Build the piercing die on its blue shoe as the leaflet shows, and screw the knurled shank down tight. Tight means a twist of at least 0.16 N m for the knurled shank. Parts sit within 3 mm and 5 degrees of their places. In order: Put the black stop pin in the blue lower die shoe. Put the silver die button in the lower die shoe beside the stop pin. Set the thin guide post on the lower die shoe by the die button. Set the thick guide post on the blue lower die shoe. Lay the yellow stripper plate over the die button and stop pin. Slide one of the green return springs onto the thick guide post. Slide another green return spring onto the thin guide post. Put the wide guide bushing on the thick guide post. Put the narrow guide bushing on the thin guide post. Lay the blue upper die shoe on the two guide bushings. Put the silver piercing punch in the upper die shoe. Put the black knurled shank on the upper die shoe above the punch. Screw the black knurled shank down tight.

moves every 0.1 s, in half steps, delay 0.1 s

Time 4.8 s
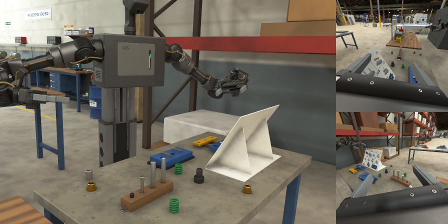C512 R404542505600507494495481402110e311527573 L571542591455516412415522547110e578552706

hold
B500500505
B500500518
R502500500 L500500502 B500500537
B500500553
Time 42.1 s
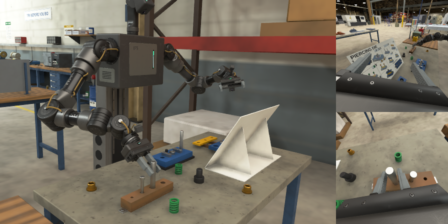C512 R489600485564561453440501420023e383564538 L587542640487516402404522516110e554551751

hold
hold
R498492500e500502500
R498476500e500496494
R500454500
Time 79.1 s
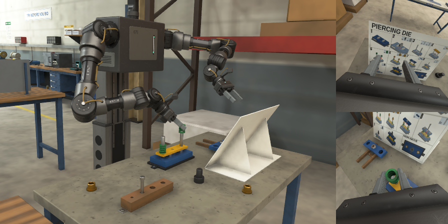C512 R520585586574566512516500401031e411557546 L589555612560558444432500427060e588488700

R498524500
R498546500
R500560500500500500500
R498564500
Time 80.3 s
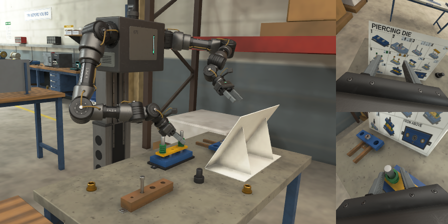C512 R519602586574566513517500401044e406561554 L589555612560558444432500427060e588488700

R468478494500500500506
R437466487500504500500
R413462482500510500500
R391470478500518500500
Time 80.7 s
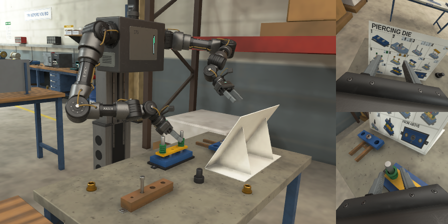C512 R516600585574566512516500401044e401560551 L589555612560558444432500427060e588488700

R382484472500526500500
R378498466500532498500e357478557
R382504458500536498500e364476575
R387510448498540498500e374470579
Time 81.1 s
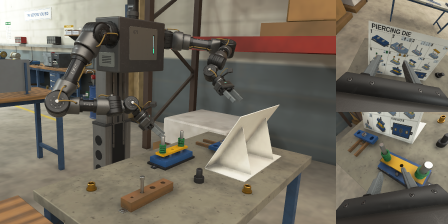C512 R493595580575566502501501400050e378555554 L589555612560558444432500427060e588488700

R395510437498544498500e395464569
R402512431498544498500
R406512425498546500500
R412512420498546500500 L500500500
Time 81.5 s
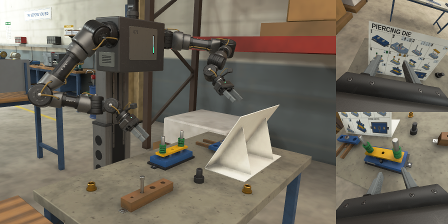C512 R473596569573566482476501403050e357548566 L589554612560557444432500427060e588488700

R416512420498546498500
R418510418498544498500
R422510416498544500500
R421510412498546500500
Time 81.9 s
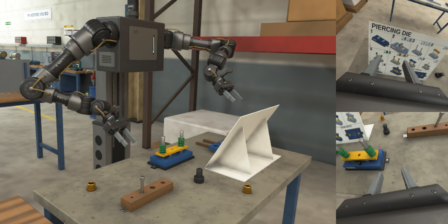C512 R457598555566565462450501414050e348542572 L589554612560558444432500427060e588488700

R425512408498546500500
R427512406496544500500
R431510397496544500500
R436510389498544500500
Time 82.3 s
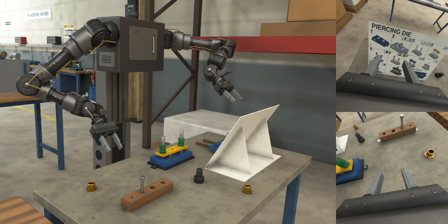C512 R443600538553564445428500431050e344539574 L589554612560558444432500427060e588488700

R444510383498542498500
R456514378498538500500e520500453
R466520380498534500500
R480530393500528500500
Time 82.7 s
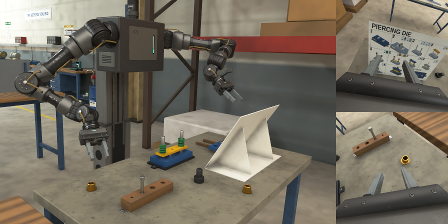C512 R433602520539563433413500450050e345538569 L589554612560557444432500427060e588488700

R488538415500522500500
R495534444
R498526470
R501516488
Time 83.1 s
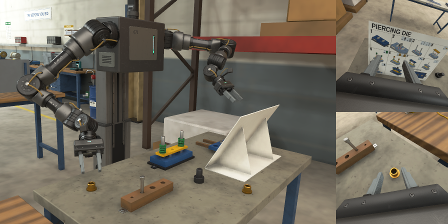C512 R429608501527563427406500466050e351541562 L589554612560558444432500427060e588488700

hold
hold
R500500500
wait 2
R504512494
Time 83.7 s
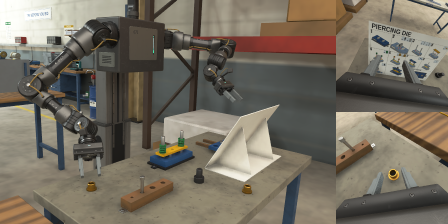C512 R429611498526563427406500466050e352541562 L589554612560558444432500427060e588488700

R505526488
R507536482
R507536482500500500488
R505528486
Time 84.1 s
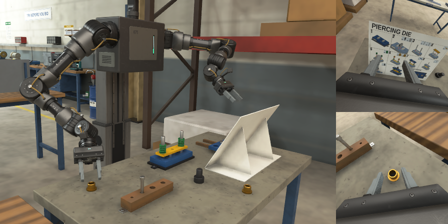C512 R430615496526563427406500466050e354543562 L589554612560558444432500427060e588488700

R504518494
R502508498
hold
hold
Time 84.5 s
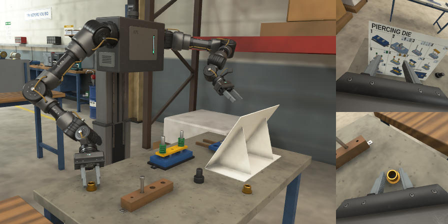C512 R431619494526563427406500466038e357546562 L589554612560558444432500427060e588488700

R500500500500500500478
hold
hold
hold
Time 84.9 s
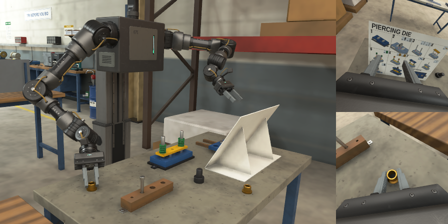C512 R431619494526563427406500466027e357546562 L589554612560558444432500427060e588488700

R498496500
R500482502
R504464506
R523448521500494500500
R544438540500486500500
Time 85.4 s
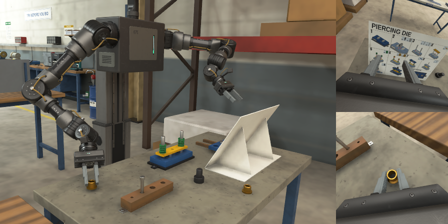C512 R431616494526563427406500466027e356544561 L589554612560558444432500427060e588488700

R565438561500478500500
R576446574500472500500
R584452582500466498500
R586456582500462498500
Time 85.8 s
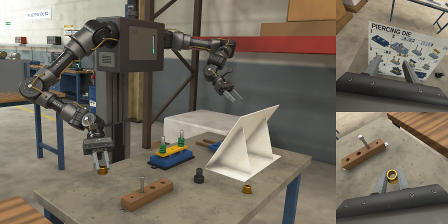C512 R442605504535563431411500455027e355542560 L589554612560557444432500427060e588488700

R586456582500460498500
R586458584500458500500
R582458582500458500500
R582458582500458500500
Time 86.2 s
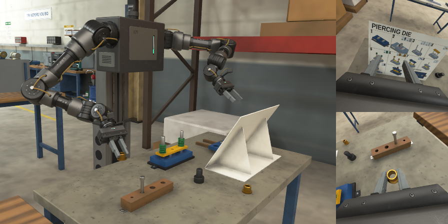C512 R458597520551563442425500434027e356544559 L589554612560558444432500427060e588488700

R582458582500458500500
R582458584500458500500
R582458584500460498500
R585456588502460498500
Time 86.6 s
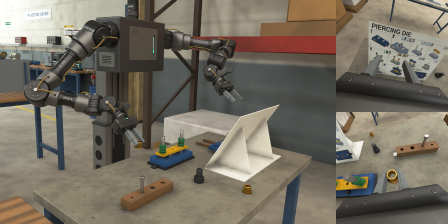C512 R473589535564563457445499417027e361545555 L589554612560558444432500427060e588488700

R585458588502464500500
R580460584500468500500
R570478573500476500500
R555496559502484500500
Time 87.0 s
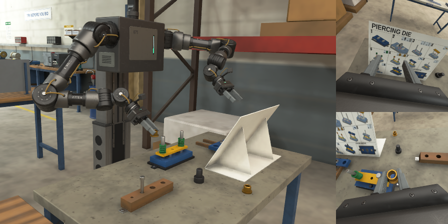C512 R489581551573563473466500406027e373549550 L589554612560558444432500427060e588488700

R534512536502492500500
R515520517
R502516502
R500508500
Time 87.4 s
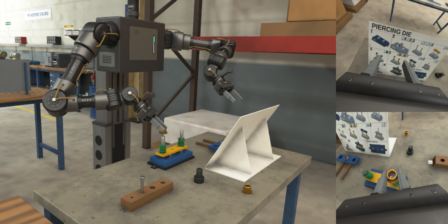C512 R497582559575563479473500404027e380555553 L589555612560558444432500427060e588488700

R500502500
R500502500
hold
hold
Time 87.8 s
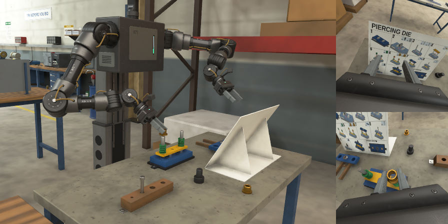C512 R497583559575563479473500404027e380555554 L589554612560558444432500427060e588488700

hold
hold
R500502500
R500506500498500500500
R500510500
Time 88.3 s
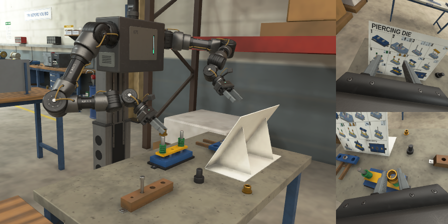C512 R497584559575563479473500404027e380555554 L589554612560558444432500427060e588488700

R500510500
R500510500
R500512502
R498512500
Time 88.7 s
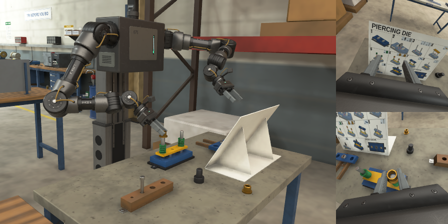C512 R497586559575563478473500404027e379556556 L589554612560558444432500427060e588488700

R500512500
R500512500
R500514502
R498514500
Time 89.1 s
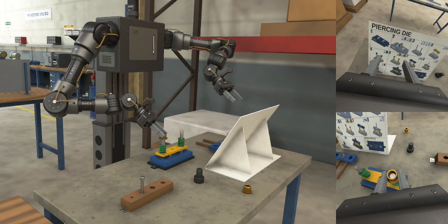C512 R497588559575563478473500404027e379557557 L589554612560558444432500427060e588488700

R498512500
R500512500
R500512500
R500512500
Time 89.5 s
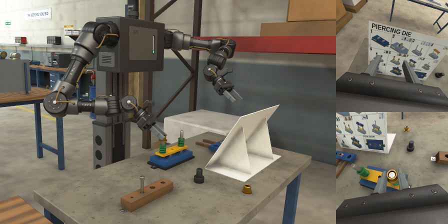C512 R497591559575563479473500404027e379557559 L589554612560558444432500427060e588488700

R500512500
R500512500
R500512500
R500512500
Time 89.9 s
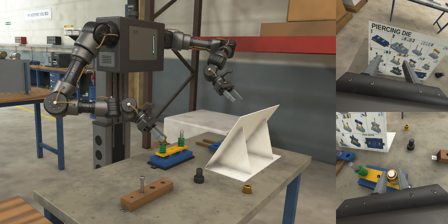C512 R497593559575563479473500404027e379558559 L589554612560558444432500427060e588488700

R500512500
R500508500
hold
hold
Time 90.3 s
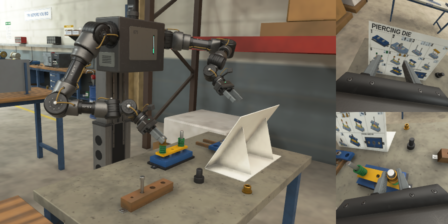C512 R497595559575563478473500404027e379558560 L589554612560557444432500427060e588488700

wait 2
Re502504494 L500498500e500500498
R498502500e501512490 Le502502494
Re501522488 Le501504488
Re503528486 Le501504484
